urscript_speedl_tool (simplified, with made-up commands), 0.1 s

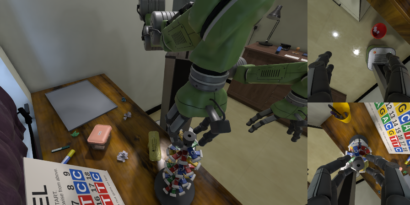R 94 272 214, 0 100 1, -99 0 -10, 36, tips 19 -26 146, 18 26 146, -18 26 147, -18 -26 147. L 480 423 365, 0 100 0, -96 0 27, 126, tips 18 74 147, 18 -74 147, -18 -74 147, -18 74 147. Base. Camera 579, 2 63 78, 100 -3 0

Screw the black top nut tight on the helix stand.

right: speedl(in_tool([0.000, 0.000, 0.000, 0.00, 0.03, -0.46]), a=5)
right: rq_move(183)
right: set_thumb([0.000, 0.000, 0.000])
right: set_index([0.000, 0.000, 0.000])
right: set_middle([0.000, 0.000, 0.000])
right: set_ring([0.000, 0.000, 0.000])
left: speedl(in_tool([0.000, 0.000, 0.000, 0.00, 0.00, 0.00]), a=5)
left: rq_move(0)
left: set_thumb([0.000, 0.000, 0.000])
left: set_index([0.000, 0.000, 0.000])
left: set_middle([0.000, 0.000, 0.000])
left: set_ring([0.000, 0.000, 0.000])
set_base([0.000, 0.000, 0.00])
